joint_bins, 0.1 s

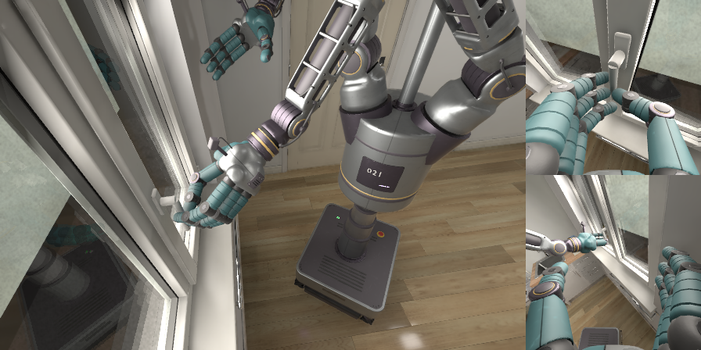R joints 96 -11 -8 137 64 88 -43, 272 -544 1497, 94 13 -32, 4 -96 -27, 202, tips 0 -119 232, 37 116 235, 0 116 235, -37 116 235. L joints -60 58 -23 106 22 -28 82, 748 -391 1303, 76 -43 -48, -49 -87 0, 2, tips 0 12 225, 37 -19 236, 0 -19 233, -37 -3 229. Torso joints 342. Camera 980 -13 1810, -60 -39 -70, -50 86 -5

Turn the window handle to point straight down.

128 128 128 128 128 128 128 255 128 128 128 128 128 128 128 128 128 128 128 128 126 125 128 133 129 127 128 46 128 137 130 128 122 128 128 123 128 128 119 129 128
